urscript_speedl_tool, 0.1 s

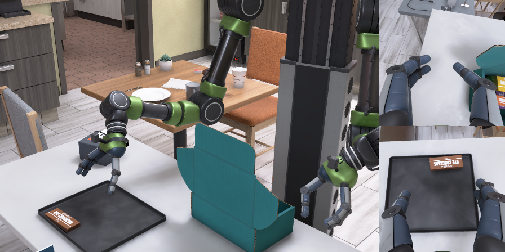R -280 720 1242, -43 80 -41, -72 -4 69, 126, tips 0 -73 146, 12 72 147, -12 72 146. L 295 646 941, -49 69 -53, -74 0 68, 44, tips 0 31 145, 12 -30 147, -12 -30 147. Base. Camera 825, 0 40 92, 100 1 0

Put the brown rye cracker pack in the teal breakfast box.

speedl(in_tool([0.166, 0.050, 0.169, 0.03, 0.12, -0.05]), a=5) # right
rq_move(0) # right
set_thumb([0.000, 0.000, 0.000]) # right
set_index([0.000, 0.000, 0.000]) # right
set_middle([0.000, 0.000, 0.000]) # right
speedl(in_tool([0.000, 0.000, 0.000, 0.00, 0.00, 0.00]), a=5) # left
rq_move(165) # left
set_thumb([0.000, 0.000, 0.000]) # left
set_index([0.000, 0.000, 0.000]) # left
set_middle([0.000, 0.000, 0.000]) # left
set_base([0.000, 0.000, 0.00])
